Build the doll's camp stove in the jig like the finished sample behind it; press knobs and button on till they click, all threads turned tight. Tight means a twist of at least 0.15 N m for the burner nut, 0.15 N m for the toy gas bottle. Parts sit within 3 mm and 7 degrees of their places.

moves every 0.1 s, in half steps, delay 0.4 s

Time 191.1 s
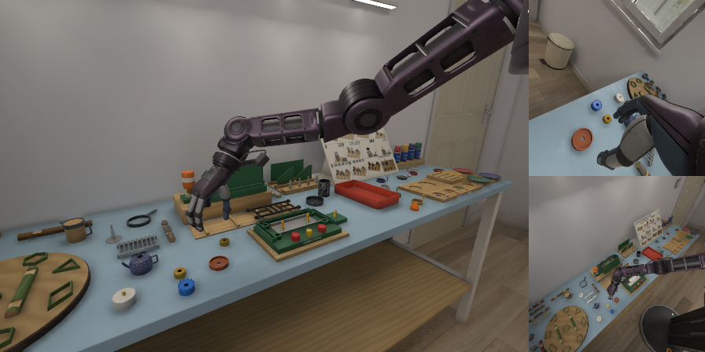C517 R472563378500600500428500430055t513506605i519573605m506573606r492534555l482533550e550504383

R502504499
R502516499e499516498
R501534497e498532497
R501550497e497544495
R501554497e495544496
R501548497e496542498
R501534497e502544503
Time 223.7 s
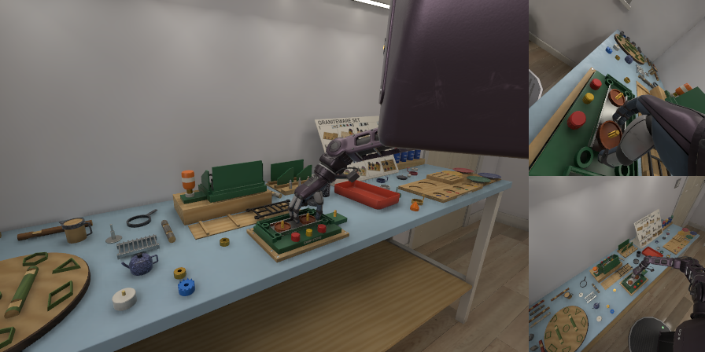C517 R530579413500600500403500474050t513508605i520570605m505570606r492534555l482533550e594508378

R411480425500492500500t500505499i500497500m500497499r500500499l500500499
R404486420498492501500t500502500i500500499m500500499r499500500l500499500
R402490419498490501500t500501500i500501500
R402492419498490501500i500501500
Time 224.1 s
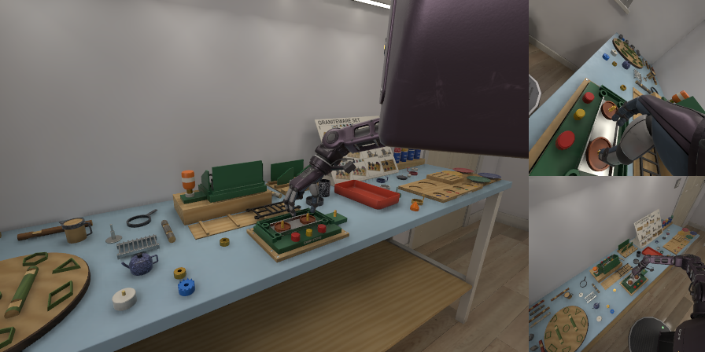C517 R523570407500600500404500472044t513510605i520567606m505567606r492534556l482533550e594504380

R404492420500490500500
R403492418500492500500r501500500
R404494420500492500500
R403494418500492500500
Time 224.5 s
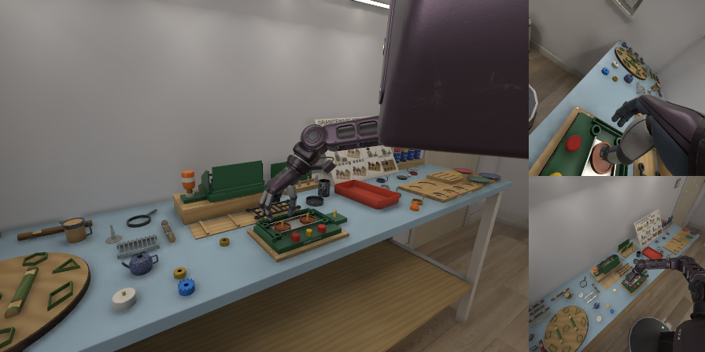C517 R508568394500600500405500468040t513513605i520566605m505566605r491534555l482533550e588509381

R406494419501490502500
R406494419501490502500
R404494420498490501500
R404494420498492501500
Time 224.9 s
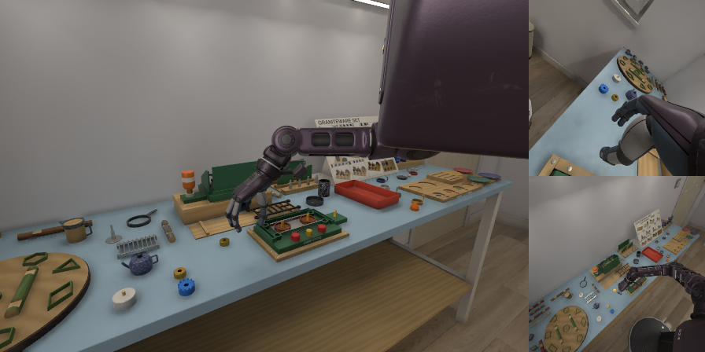C517 R490567380501600500407501462041t513512604i520566605m505567605r492534556l482532550e575519379

R406494419500492500500
R405496417501492502500
R406494419500492500500
R408494422500490500500
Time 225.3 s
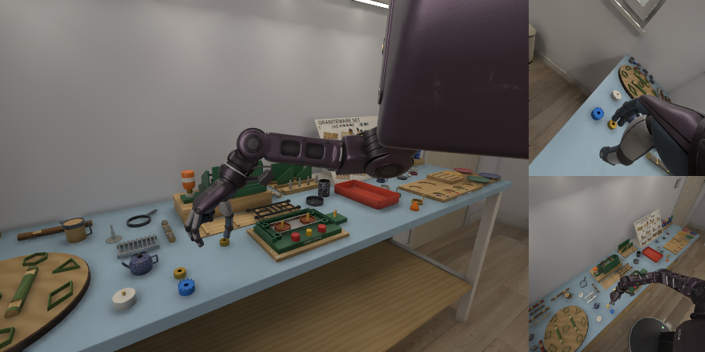C517 R472566365500600500410500457041t513512604i520566605m505567605r492534556l482532550e558526375

R419494431500492500500
R440496447501494502500
R462498465
hold
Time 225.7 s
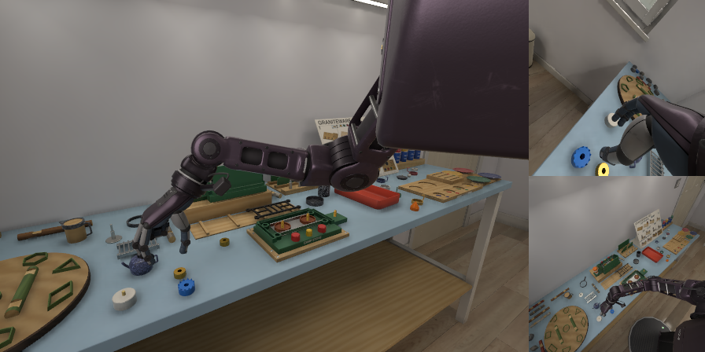C517 R452565348501600500413500451041t513512604i520566605m505567605r492534556l482532550e534530366

hold
hold
hold
R501498497
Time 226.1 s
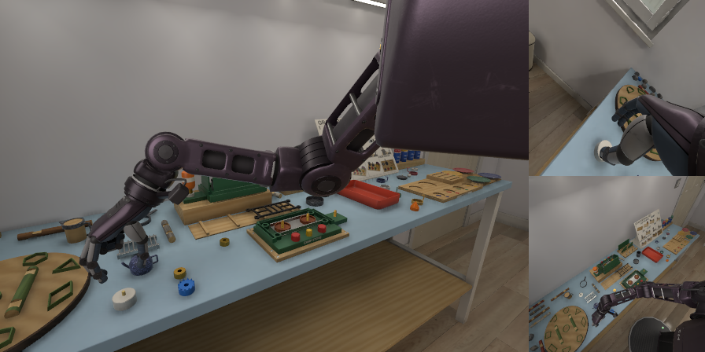C517 R442565339500600500415501448041t513512604i520566605m505567605r492534556l482532550e526529362

B501502500
B504508500
B509516500
B513525500
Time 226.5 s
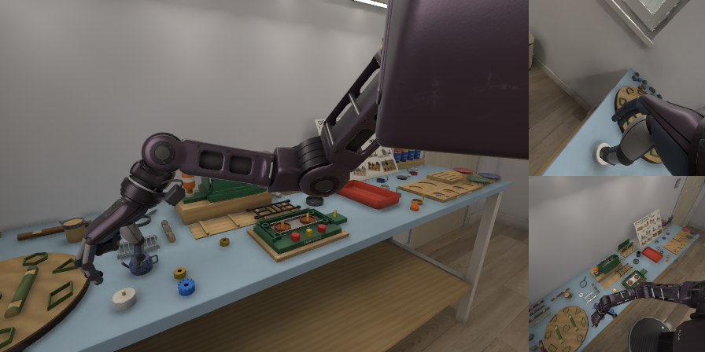C517 R441565339500600500414500448041t513512604i520566605m505567605r492534556l482532550e525529361

B518533500
B522541500
B525548500
B528554501
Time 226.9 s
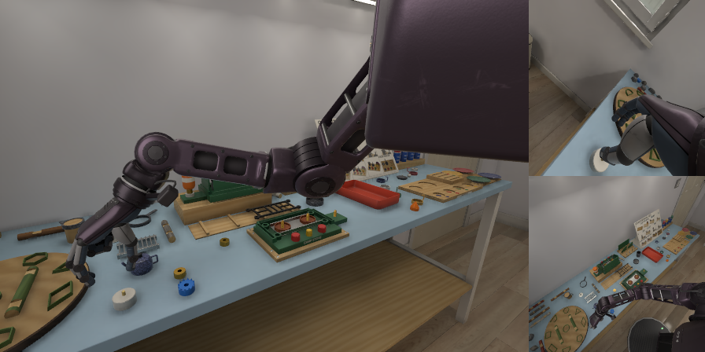C517 R438564337500600500414500448041t513512604i520566605m505567605r492534556l482532550e522529360

B531558501
B533561500
B534564500
B534565500
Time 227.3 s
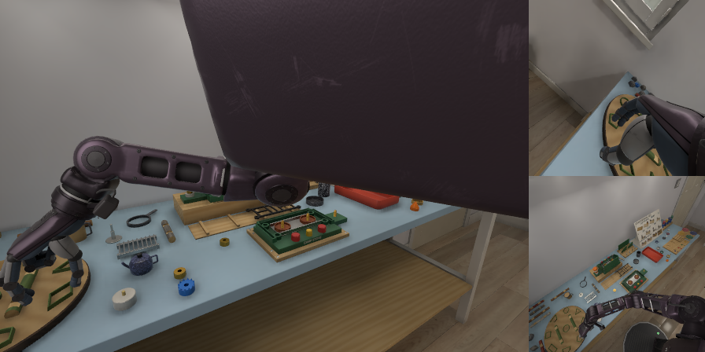C517 R420565327500600500414500448041t513512604i520566605m505567605r492534556l482532550e506529351

B534565501
B534564500
B533561500
B531558500
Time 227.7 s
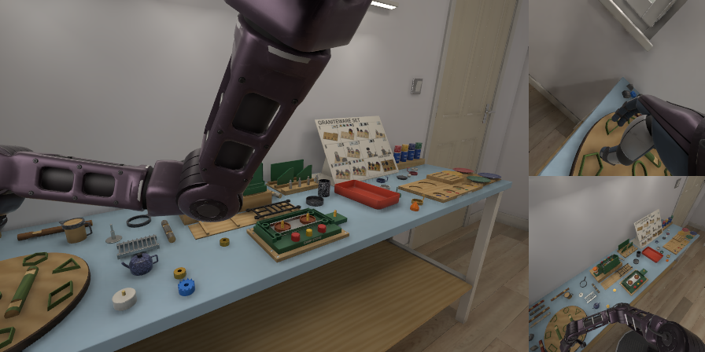C517 R395565313500600500415500448041t513512604i520566605m505567605r492534556l482532550e482529338

B528553501
B524547501
B521540500
B517532500
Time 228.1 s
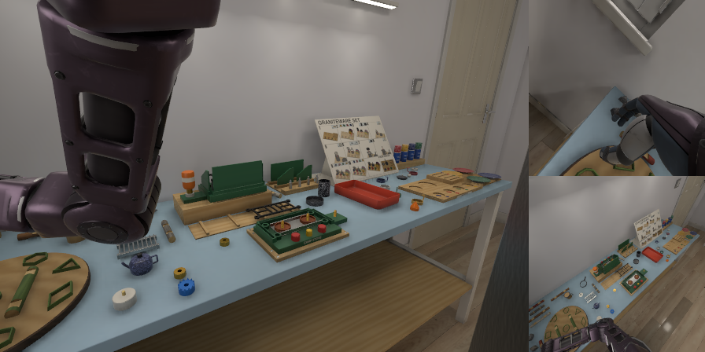C517 R369565299500600500415500448041t513512604i520566605m505567605r492534556l482532550e456529324

B513524500
B509516500
hold
hold
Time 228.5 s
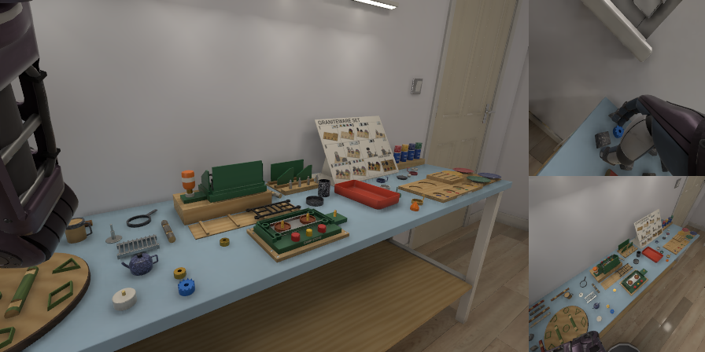C517 R349565288500600501415500448041t513512604i520566605m505567605r492534556l482532550e433529311

hold
hold
hold
hold
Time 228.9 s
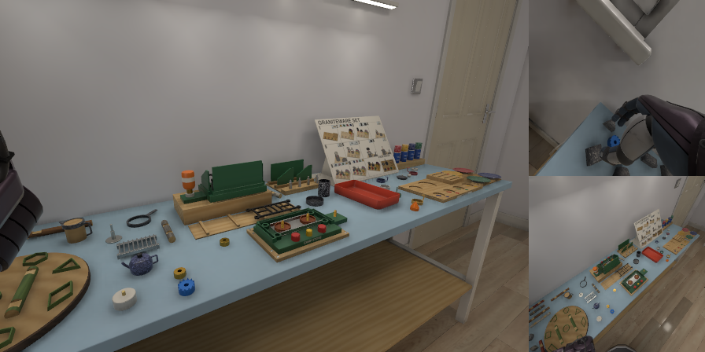C517 R345565286500600500415500448041t513512604i520566605m505567605r492534556l482532550e429529309

R487500506
R472502516500502500500
R454508529500504500500
R447512532500506500500e454468507
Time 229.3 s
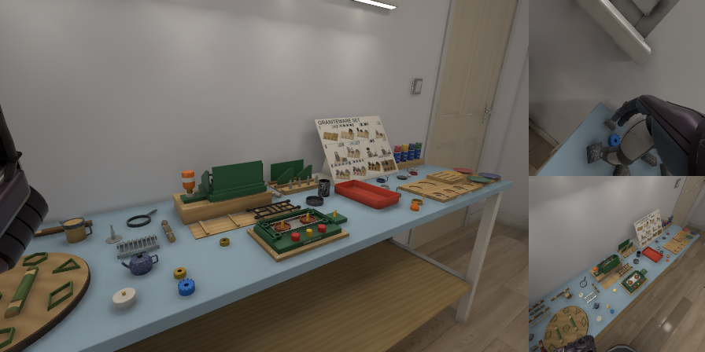C517 R345565286500600500415500448041t513512604i520566605m505567605r492534556l482532550e429529309

R455514526e462470509
R472514516
hold
hold
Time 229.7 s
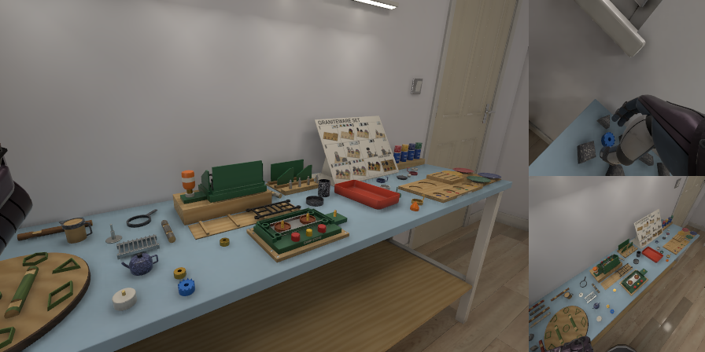C517 R339566290500600500414500449041t513512604i520566605m505567605r492534556l482532550e425527309

hold
hold
hold
hold
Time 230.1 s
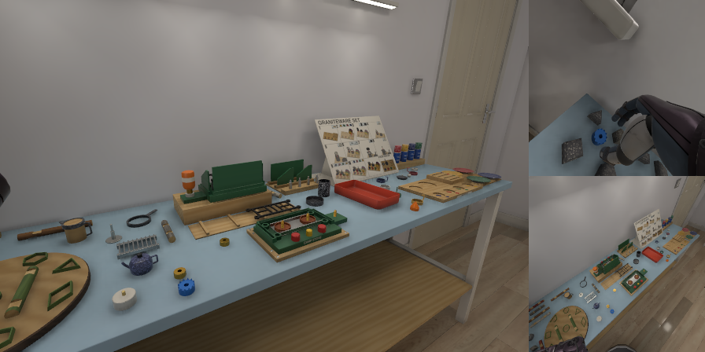C517 R334568293500600500413500450041t513512604i520566605m505567605r492534556l482532550e419523310

hold
hold
hold
R502500499
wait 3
R498506497500502500500
R495516496
R489530495500502500500
R484538494500504500500
R482544495
